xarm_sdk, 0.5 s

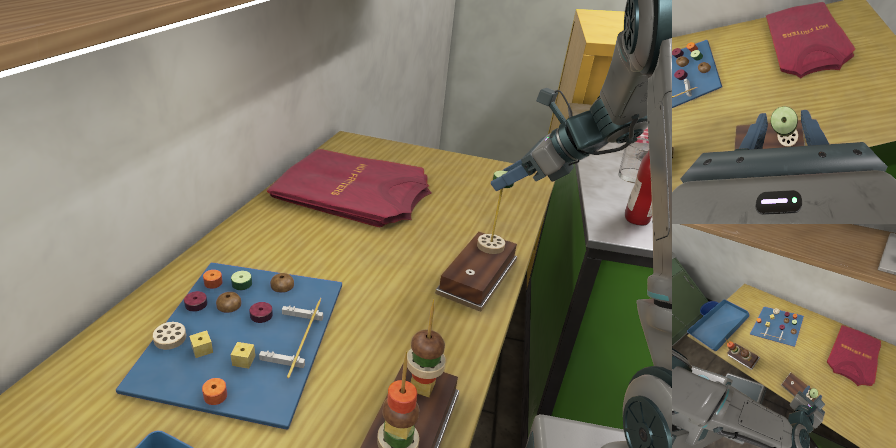R 214 -568 201, 66 -26 -70, -37 -93 0, 48. Base. Camera 312 374 657, 20 -82 -53, -97 -23 0
arm.set_servo_cartesian([213.9, -567.6, 201.3, -179.7, -45.6, -21.9])
arm.set_gripper_position(372)
base.move(0.0, 0.0, 0.0)

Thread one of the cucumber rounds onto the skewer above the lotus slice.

arm.set_servo_cartesian([214.8, -568.8, 205.9, -179.1, -47.1, -22.4])
arm.set_gripper_position(373)
